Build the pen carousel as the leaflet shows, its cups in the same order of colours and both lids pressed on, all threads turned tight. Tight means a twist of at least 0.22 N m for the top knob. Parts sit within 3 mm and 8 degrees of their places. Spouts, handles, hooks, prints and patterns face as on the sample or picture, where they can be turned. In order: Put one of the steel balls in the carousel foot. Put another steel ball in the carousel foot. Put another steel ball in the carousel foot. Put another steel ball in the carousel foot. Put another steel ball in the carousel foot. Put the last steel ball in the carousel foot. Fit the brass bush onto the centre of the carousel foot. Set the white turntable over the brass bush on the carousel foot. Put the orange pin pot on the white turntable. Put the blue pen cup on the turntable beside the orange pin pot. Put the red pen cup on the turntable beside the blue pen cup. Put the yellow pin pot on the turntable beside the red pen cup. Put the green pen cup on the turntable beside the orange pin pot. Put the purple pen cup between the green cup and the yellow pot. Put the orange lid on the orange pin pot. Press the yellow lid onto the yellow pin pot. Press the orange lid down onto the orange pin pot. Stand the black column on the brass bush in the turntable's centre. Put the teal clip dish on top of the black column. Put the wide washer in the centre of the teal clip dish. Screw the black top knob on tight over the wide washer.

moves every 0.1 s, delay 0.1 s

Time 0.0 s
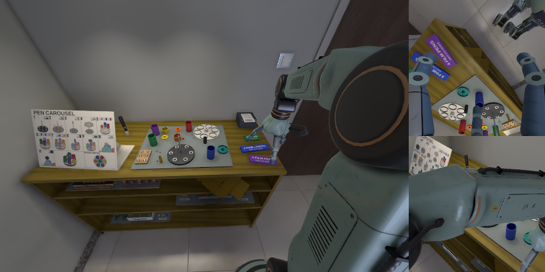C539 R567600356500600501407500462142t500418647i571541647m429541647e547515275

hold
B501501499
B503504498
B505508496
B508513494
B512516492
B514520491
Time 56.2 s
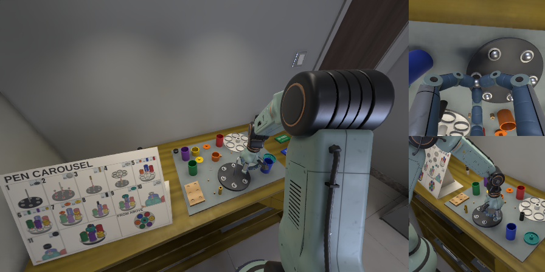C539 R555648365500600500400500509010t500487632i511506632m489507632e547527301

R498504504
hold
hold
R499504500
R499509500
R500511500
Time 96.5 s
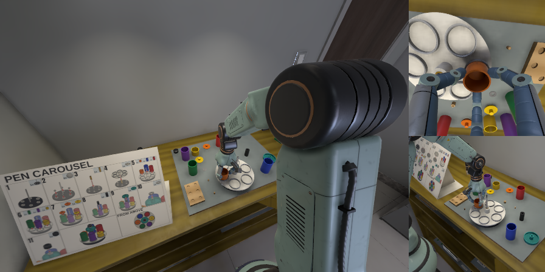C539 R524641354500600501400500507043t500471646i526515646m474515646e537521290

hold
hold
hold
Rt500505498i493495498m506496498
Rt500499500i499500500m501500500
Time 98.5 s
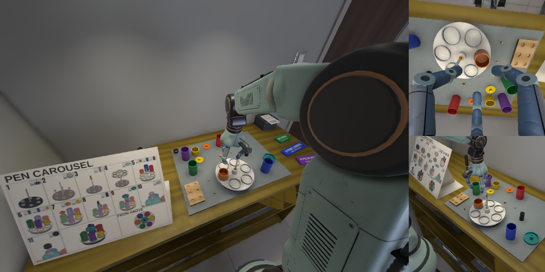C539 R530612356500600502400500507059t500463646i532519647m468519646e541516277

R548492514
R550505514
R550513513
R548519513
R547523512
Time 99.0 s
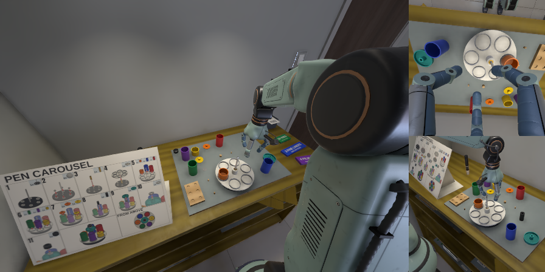C539 R556611363499600501400499507059t500463646i532519647m468519646e545517281

R545526512
R543528512
R540530511
R536530510
R528526507
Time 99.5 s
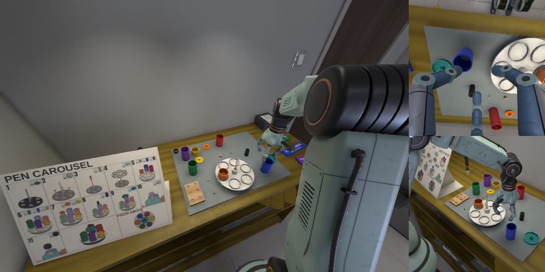C539 R579626369499600501400499507059t500463646i532519647m468519646e554523294

R517519504
R508512502
hold
hold
R500500500
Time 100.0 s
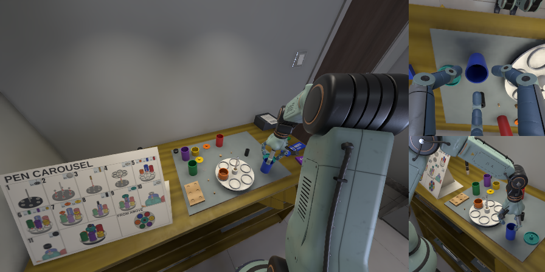C539 R586633370500600501400500507059t500463646i532519647m468519646e558527301

hold
R500503500
R500507500
R500510500
R500512500
R500512500
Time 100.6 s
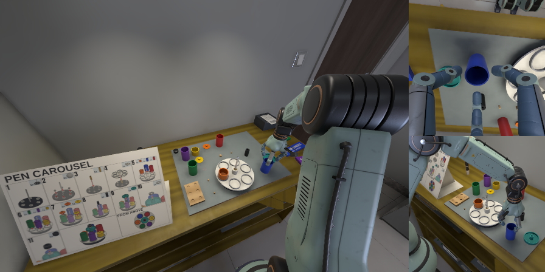C539 R586636371500600501400500507059t500463646i532519647m468519646e559528302

R500510500
R500506500
R500503500
hold
R500500500
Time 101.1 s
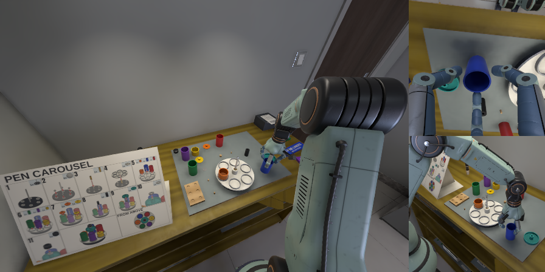C539 R586640371500600501400500507059t500463646i532519647m468519646e559529304

hold
Rt500505500i495497500m504498500
hold
Rt500505500i495497500m504498500
Rt500505500i495497500m504497500
Rt500505500i495497500m504497500
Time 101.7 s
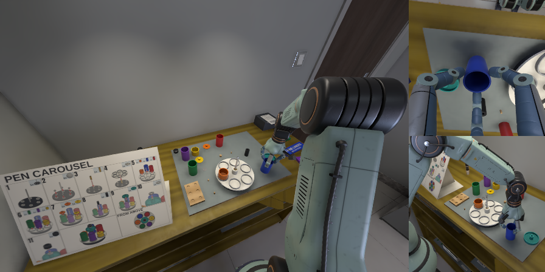C539 R586640371500600501400500507048t500468646i527516647m471517646e559529304

Rt500499500i499499500
Rt500503499i495497498m504497499
Rt500508497i490494495m509495496
Rt500513496i485492494m514493495
Rt500512496i487492495
R499496500m513493495
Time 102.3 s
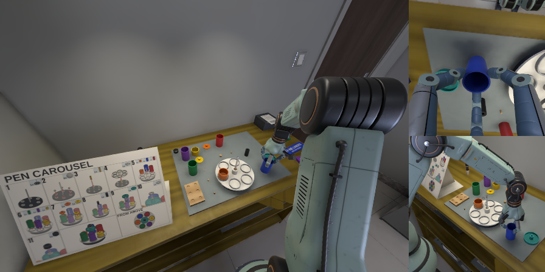C539 R586640371500600501400500507043t500470646i525514646m473515646e559529304

R497488500i487492495m513492495
R489478501
R477470502
R465469505
R458474509
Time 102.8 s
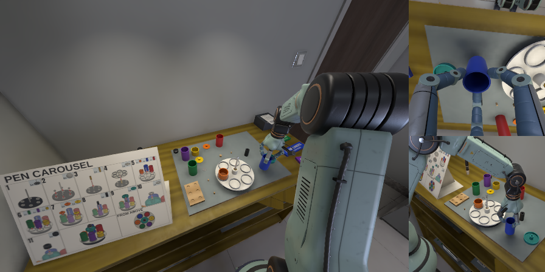C539 R581632371500600501400500507043t500471646i525514646m474516646e556526300

R455480511
R454486511
R453490510
R451492508
R451496503
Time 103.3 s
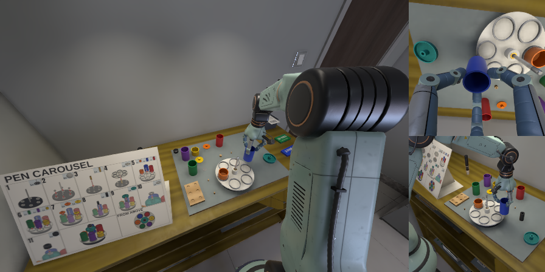C539 R557622376501600501400501507043t500471646i525514646m474516646e547524297

R451500497
R454504491
R459510486
R471513486
R484514490
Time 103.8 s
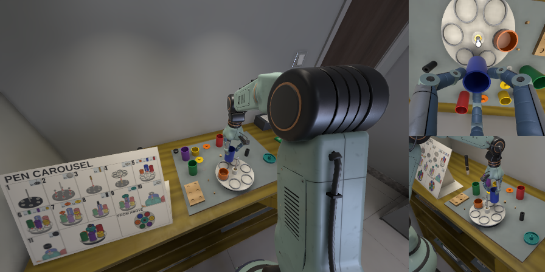C539 R530623373501600501400500507043t500471646i525514646m474516646e539523295

R494510495
hold
hold
R500500500
hold
R500502500501500500500
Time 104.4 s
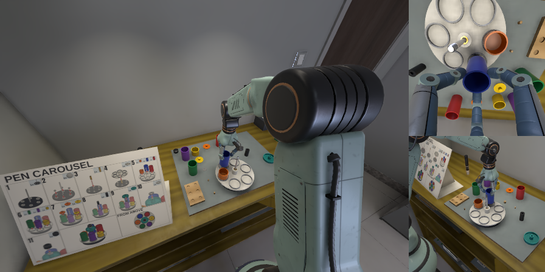C539 R527627371500600501400500507043t500471646i525514646m474516646e538524295

R500504499501500499500
R499506499
R499508500
R500508500
R501508500
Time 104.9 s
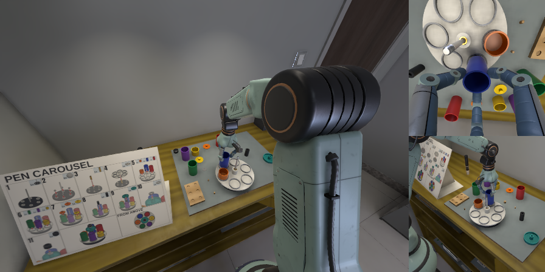C539 R527629371501600502400501507043t500471646i525514646m474516646e538524296

R500505500
R500502500
hold
hold
Rt500505498i493496498m506495498
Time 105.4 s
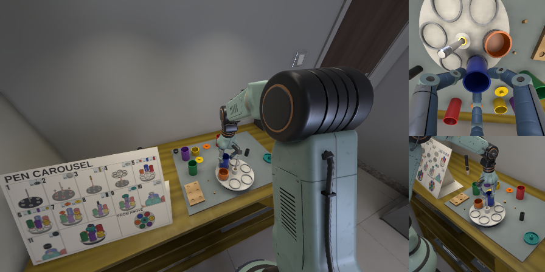C539 R527632371501600502400501507043t500471646i525514646m474516646e537525297

Rt500499500i499500500m501500500
Rt500498500i502501500m498501500
Rt500496500i504502500m497502500
Rt500494500i506504500m495503500
hold
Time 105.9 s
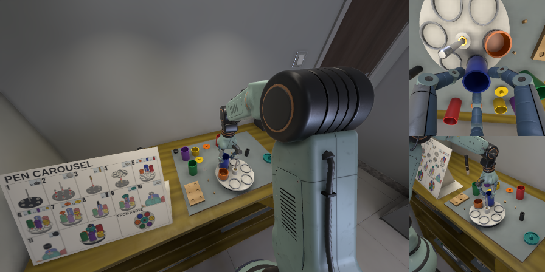C539 R527631371501600502400501507048t500468646i527516646m471516646e537525297

hold
hold
R500496500i501500500
R500487500
R500480508
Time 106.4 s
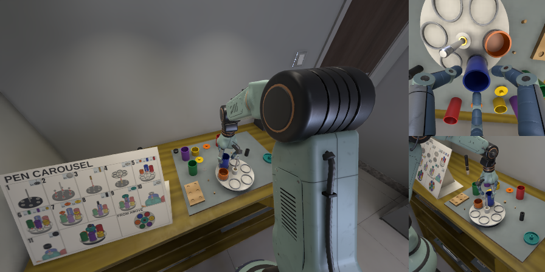C539 R527629371501600502400501507059t500463646i532519647m467519646e538524295

R500477523501500500500
R499483537
R499494547
R499504552
R499508552501500501500
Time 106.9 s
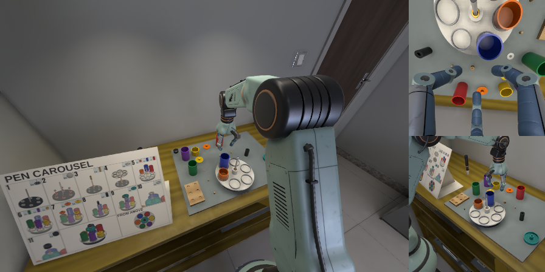C539 R527622388501600502400501507059t500463646i532519647m467519646e537529304

R499510552
R499512552
R499515549
R499516546
R499515535502501501500
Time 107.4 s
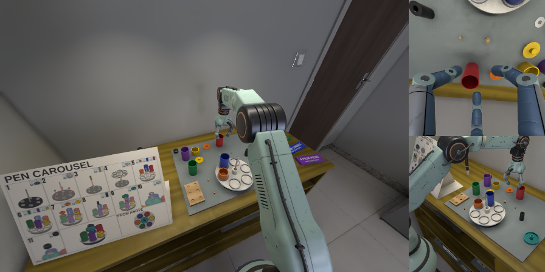C539 R526628415500600502400500506059t500463646i532519647m467519646e536552326

R499513523
R500508511
R500504504
hold
hold
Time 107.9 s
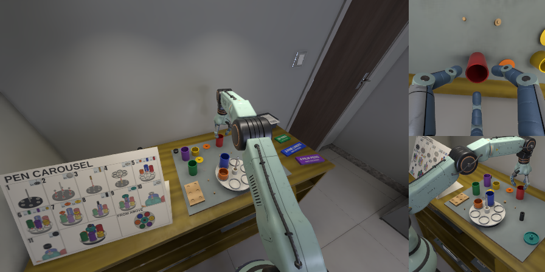C539 R526633424499600504400499507059t500463646i532519647m467519646e536568335

hold
R500505500
R500510500
R500512500
R500511500
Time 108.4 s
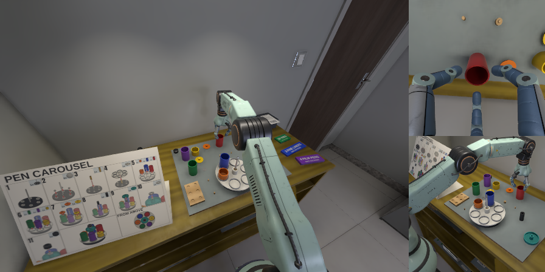C539 R526636424499600504400499507059t500463646i532519647m467519646e536568335

R500509500
R500507500
R500505500
hold
hold
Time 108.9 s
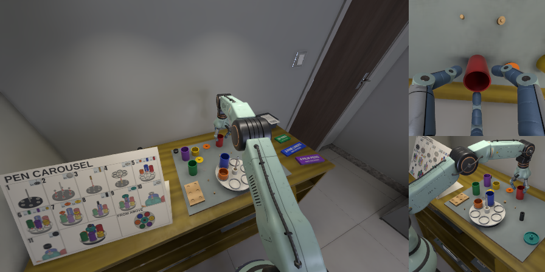C539 R526640424499600504400499507059t500463646i532519647m467519646e536568336

hold
Rt500505500i496498500m504498500
hold
Rt500505500i496497500m504498500
Rt500505500i496497500m504498500
Rt500504500i496498500m504498500
Rt500505500i495498500m504498500
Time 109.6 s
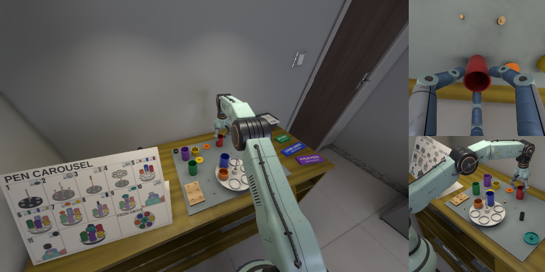C539 R526640424499600504400499507048t500469646i528516647m472516646e536568336

Rt500502499i497498499m502498499
Rt500506498i492495497m507495497
Rt500510496i487492494m513492495
Rt500511496i486491494m514493495
R500496498
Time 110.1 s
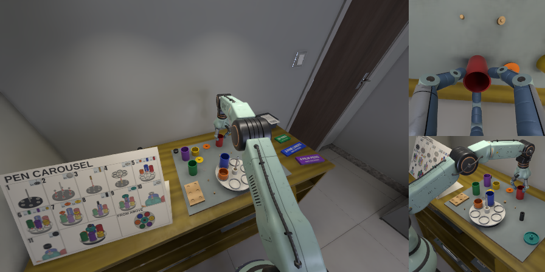C539 R526640424499600504400499507044t500471646i526515646m474515646e536569336

R501489496
R504480488
R509474475
R513473465
R515476460
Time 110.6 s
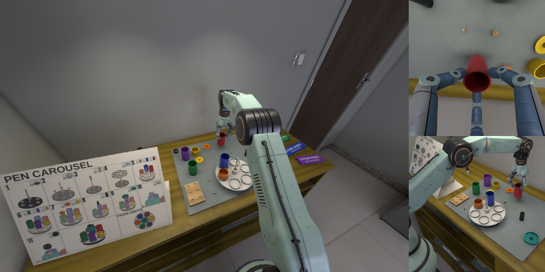C539 R529631416499600505400499507043t500471646i526515646m474515646e537558330

R515481458
R516485457
R517488456
R517491455
R515497457
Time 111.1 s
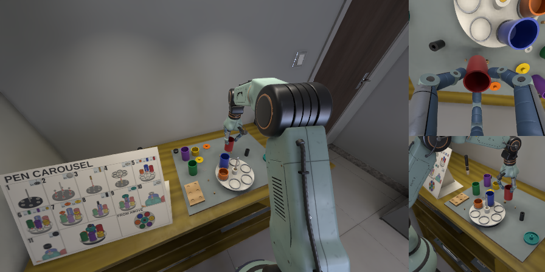C539 R537622393499600505400499507043t500471646i526515646m474515646e541534310

R514504460500499499500
R511509470
R506512483499500500500
R503510494
R501505499
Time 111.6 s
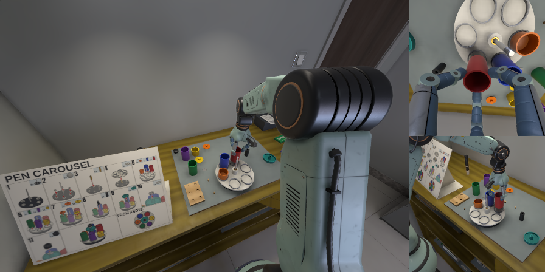C539 R543626377499600505400499507043t500471646i526515646m474515646e543524297

Ri488491495
hold
hold
R500502500
R500505500
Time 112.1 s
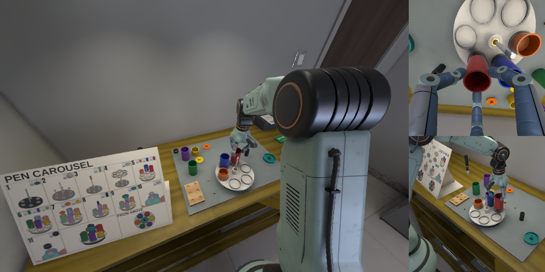C539 R543627377499600505400499507043t500471646i526515646m474515646e543525297

R500507500
R500508500500500499500
R500508500
R500507500
hold
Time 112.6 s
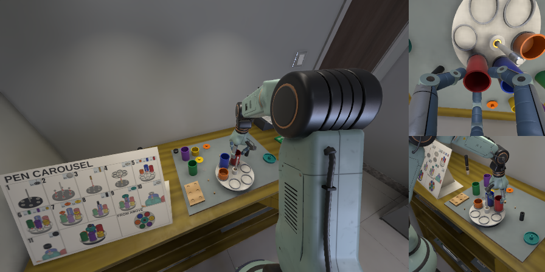C539 R543631377500600505400500507043t500471646i526515646m474515646e543525299

R500501500
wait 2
Rt500505498i493495498m506496498
Rt500499500i499500500m501500500
Rt500498500i502501500m498501500
Rt500497500i503502500m496502500
